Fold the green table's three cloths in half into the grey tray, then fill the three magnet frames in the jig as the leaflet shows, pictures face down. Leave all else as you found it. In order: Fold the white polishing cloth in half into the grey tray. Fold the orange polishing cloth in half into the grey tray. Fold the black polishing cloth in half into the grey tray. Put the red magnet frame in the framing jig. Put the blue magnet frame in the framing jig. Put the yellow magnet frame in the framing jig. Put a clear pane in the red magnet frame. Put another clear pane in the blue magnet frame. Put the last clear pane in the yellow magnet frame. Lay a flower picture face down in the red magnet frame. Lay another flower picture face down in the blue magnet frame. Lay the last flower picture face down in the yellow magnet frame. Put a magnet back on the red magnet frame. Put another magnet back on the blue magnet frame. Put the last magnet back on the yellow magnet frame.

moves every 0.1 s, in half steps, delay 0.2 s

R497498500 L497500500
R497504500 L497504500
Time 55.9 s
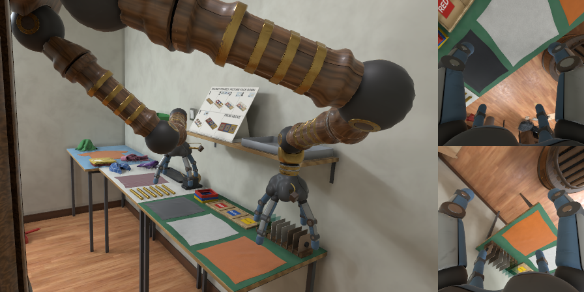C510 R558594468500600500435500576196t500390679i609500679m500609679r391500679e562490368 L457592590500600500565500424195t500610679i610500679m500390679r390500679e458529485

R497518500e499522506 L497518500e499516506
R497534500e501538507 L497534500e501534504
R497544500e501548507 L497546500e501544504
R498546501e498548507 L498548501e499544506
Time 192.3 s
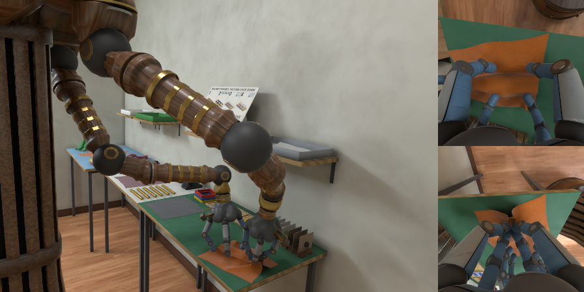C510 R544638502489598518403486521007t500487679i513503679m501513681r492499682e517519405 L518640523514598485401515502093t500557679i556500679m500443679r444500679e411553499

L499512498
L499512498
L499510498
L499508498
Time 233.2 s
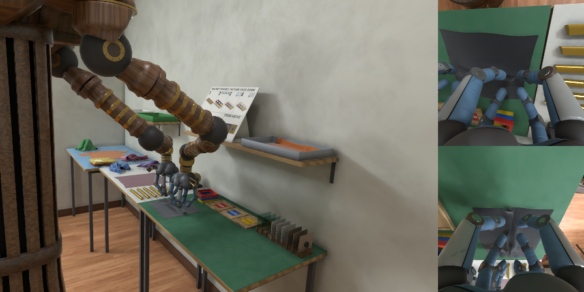C510 R461635619491599512402489516047t500466679i531501679m501532679r468502679e498526518 L437634654509599488402511516046t500534679i533502679m498468679r467501679e432542560

R491504502t500499500 L502502496
R494504502503500500500 L502504496499500498500t500499500i500499500m501500500r500499500
R494504502504500502500t500501500m500499500r500499500 L501506494
R496504501 L501506494499500498500
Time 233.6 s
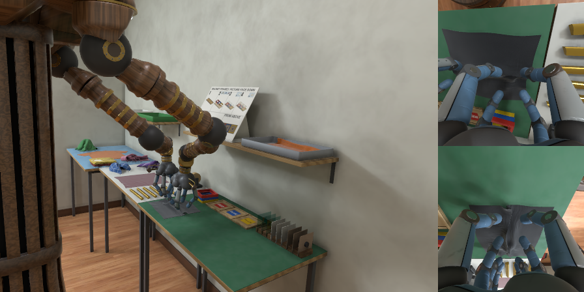C510 R459636620490599514402487516062t500459679i540500679m500541679r460501679e497527518 L438635653510598486402512516061t500541679i541501679m499459679r460501679e432542561

R496506501 L502506496
R493508501503500500500e494502505 L500506497499500498500
R493508501 L500506497499500498500
R497506500501500502500 L500506497499500498500
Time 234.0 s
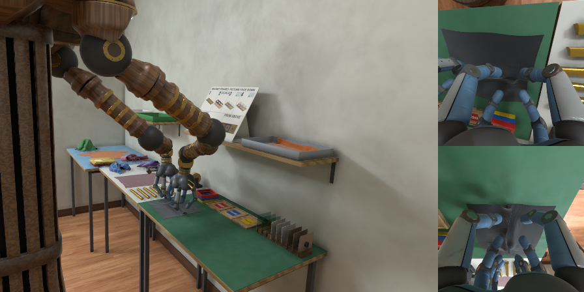C510 R458637621489598515402486516060t500460679i540500679m500540679r459500679e496528518 L438637653511598485402513516060t500540679i541500679m500460679r460500679e432542561

R497506500501500502500 L500508497499500498500
R497508500 L499508496
R496508498 L501508494
R498508497 L502508496
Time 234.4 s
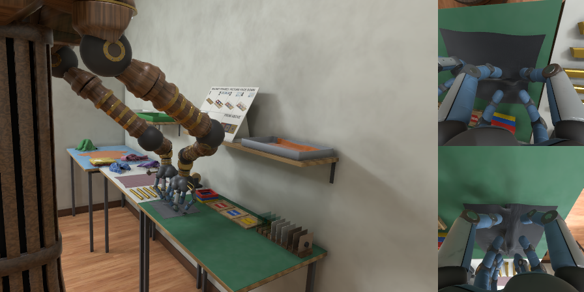C510 R457640621488598516402485516060t500460679i540500679m500540679r459500679e495529518 L438639652512598484402515515060t500540679i541500679m500460679r460500679e431543563

R499508498 L500508497
R499508498 L499506498500500500500
R499506498 L499504498
L499504498
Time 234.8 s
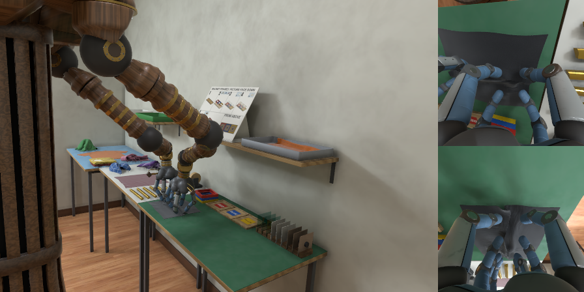C510 R457642621488598516402485515060t500460679i540500679m500540679r459500679e494530519 L438641652512598483402515515060t500540679i541500679m500460679r460500679e430544563

R500500497
hold
hold
R499498498501500502500
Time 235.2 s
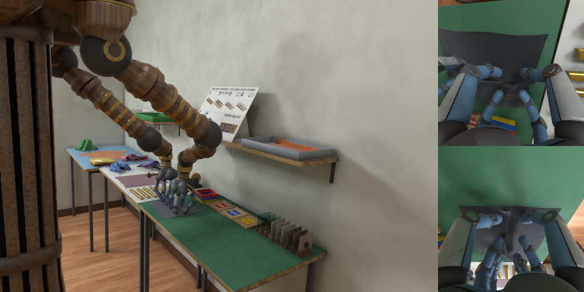C510 R457643621488598516402485516060t500460679i540500679m500540679r459500679e493530519 L438642652512598483402515515060t500540679i541500679m500460679r460500679e430544563

hold
hold
L500500497
R499504498 L500504497
R499508498 L500506497
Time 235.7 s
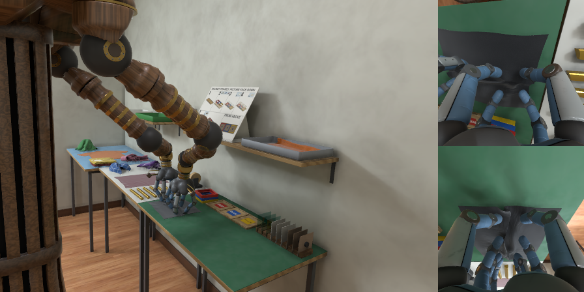C510 R457643622487598517402485516060t500460679i540500679m500540679r459500679e493531518 L438642652512598483402515515060t500540679i541500679m500460679r460500679e430544563

R496510498 L499508496
R496510498 L499508496
R496508498i500500501 L502508496
R496506498 L500506497t500501501
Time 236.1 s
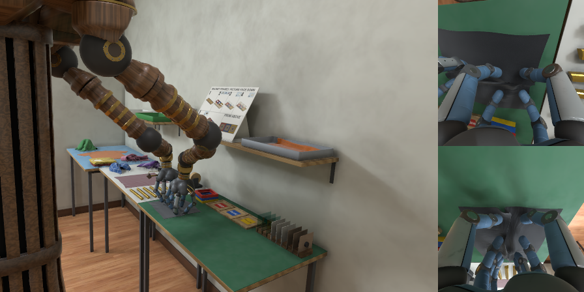C510 R457643622488598517402485516059t500461678i540500678m500540679r459500679e492531519 L438643652512598484402514515060t500539678i541500679m500460679r460500679e429544563

Rt500498501
Ri500500501 L500504497t500502501r500501501
R496504498501500502500
hold
Rt500499501 Lt500502501
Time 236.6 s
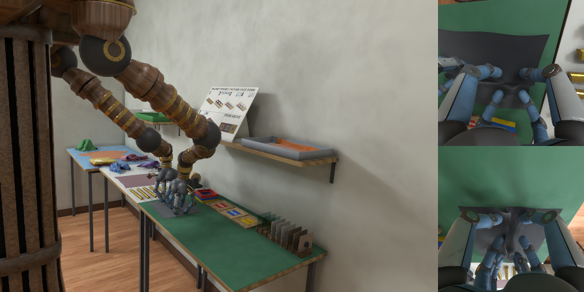C510 R457643622488598517402486515060t500460679i540500679m500540679r459500679e492531519 L439643652511598484402514515060t500539679i541500679m500460679r460500679e429545563

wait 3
L499502498t500502501
hold
Lt500502501
Ri500501500
Rt500501501i497500500m500498500r503500500 Lt500499501i498500500m500502500r503500500
R499504496t500505500i494500500m500495500r505500500 L499504498t500495500i495500500m500505500r505500500
R501506494m500495500r506500500 L497504500t500495500
Rt500506500i494500500m500495500r506500500 L498504501t500494500i495500500m500505500r506500500
R498504494t500505500i494500500m500495500r506500500 L498504501t500495500i495500500m500505500r506501500
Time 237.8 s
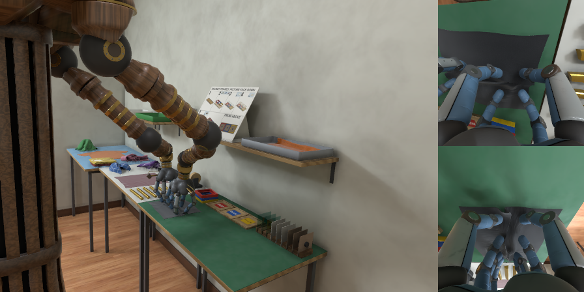C510 R457643621488598517402486516055t500463679i537500679m500537679r463500679e493531519 L438643652511598484402514515055t500537679i538500679m500462679r463500679e429545563

R499504493t500505500i494499500m500495500r506500500 L496504501t500495500i495500500m500505500
R501506494t500506500i493499500m500494500r506500500 L496504501t500495500i495500500m500505500r506501500
R501506494t500505500i493499499m500494500r506500500 L494504499t500495500i495500500m500505500r501501500
R501504494t500505500i493498499m500494500r506500500 L496504501t500495500i495500500m500505500
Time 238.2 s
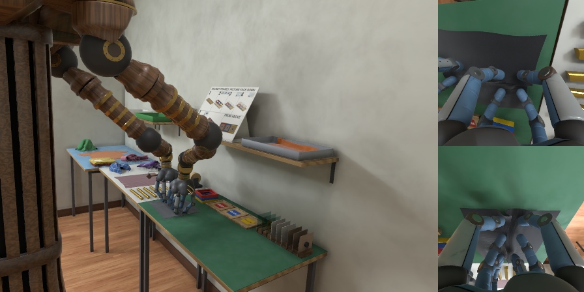C510 R458643620488598516402485516041t500470679i532502680m500530679r470500679e494531518 L438643653512598484402514515042t500530679i531500679m500469679r468498679e429545564

R502504496t500506500i493498499m500494500r506500500 L498506501t500495500i495500500m500505500
R501504494t500505500i494499500m500494500r506500500 L498506501t500495500i495500500m500505500r498502500
R499506493t500506500i495499500m500494500r506500500 L498504501499500498500t500495500i495500500m500506500
Rt500506499i494499499m500494499r507500499 L500504503t500495500i495500500m500506500
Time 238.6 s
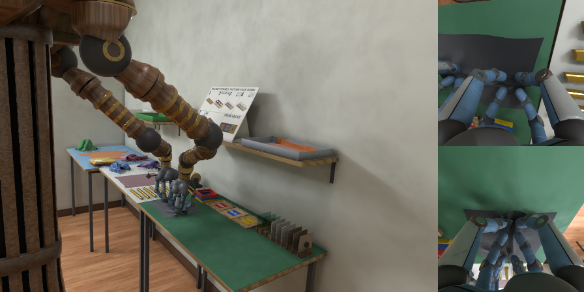C510 R459643620488598517402485516028t500476679i525501679m500523679r477500680e494531517 L437644654511598484402514515030t500525679i526500679m500474679r469498678e429545565

R501506494t500505499i494499499m500494499r507500499 L500504503t500495500i494500500m500506500
R501506494t500504499i499499499m500494499r506500499 L500504503t500495500i494500500m500506500
R501506494t500500499m500495500r505500500 L497506502t500495500i494500500m500506500
R501506494m500495500r505500500 L497504502t500495499i494500499m500506499
